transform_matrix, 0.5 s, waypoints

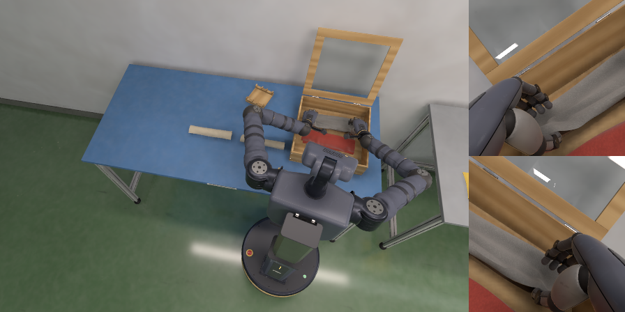R 684 -120 906, 34 22 -92, 89 23 38, 38, tips 15 20 124, 21 74 125, 3 73 125, -13 74 122, -28 76 109. L 654 89 907, 38 -11 -92, -92 -4 -38, 38, tips 15 -20 124, 21 -73 126, 4 -73 125, -13 -74 122, -27 -76 109. Base. Camera -413 87 2341, 42 21 -88, 39 -92 -4
right matrix: -0.292 0.895 0.337 0.684 0.949 0.228 0.217 -0.120 0.117 0.384 -0.916 0.906; gripper: 0.038; thumb: 0.015 0.020 0.124; index: 0.021 0.074 0.125; middle: 0.003 0.073 0.125; ring: -0.013 0.074 0.122; little: -0.028 0.076 0.109
left matrix: -0.002 -0.924 0.383 0.654 -0.993 -0.044 -0.112 0.089 0.120 -0.381 -0.917 0.907; gripper: 0.038; thumb: 0.015 -0.020 0.124; index: 0.021 -0.073 0.126; middle: 0.004 -0.073 0.125; ring: -0.013 -0.074 0.122; little: -0.027 -0.076 0.109
base: 0.000 0.000 0.000

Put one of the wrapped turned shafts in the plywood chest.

right matrix: -0.316 0.786 0.532 0.621 0.945 0.212 0.247 -0.130 0.081 0.581 -0.810 1.057; gripper: 0.039; index: 0.021 0.073 0.125; middle: 0.004 0.072 0.125
left matrix: -0.024 -0.812 0.583 0.591 -0.996 -0.031 -0.083 0.080 0.086 -0.582 -0.808 1.058; index: 0.021 -0.074 0.125; ring: -0.012 -0.074 0.121
